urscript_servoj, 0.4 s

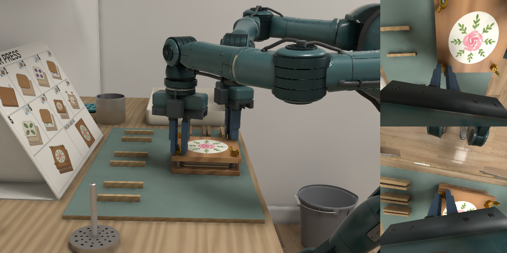R joints 95 25 -98 103 -87 83 -126, 424 -54 66, 0 0 -100, -39 92 0, 12. L joints 87 15 -87 69 -94 90 -52, 549 62 66, 1 0 -100, -96 27 -1, 12. Torso joints 312. Base. Camera 530 1041 392, 0 -96 -27, -100 0 2
servoj([1.6542, 0.4333, -1.7105, 1.7908, -1.5179, 1.4489, -2.1926]) # right
rq_move(227) # right
servoj([1.5154, 0.2693, -1.5201, 1.2079, -1.6353, 1.5791, -0.9037]) # left
rq_move(226) # left
set_torso([0.312])
set_base([0.000, 0.000, 0.0000])

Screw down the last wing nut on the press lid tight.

servoj([1.6561, 0.4349, -1.7136, 1.7824, -1.5201, 1.4542, -2.1762]) # right
rq_move(171) # right
servoj([1.5169, 0.2738, -1.5232, 1.2161, -1.6353, 1.5858, -0.9260]) # left
rq_move(171) # left
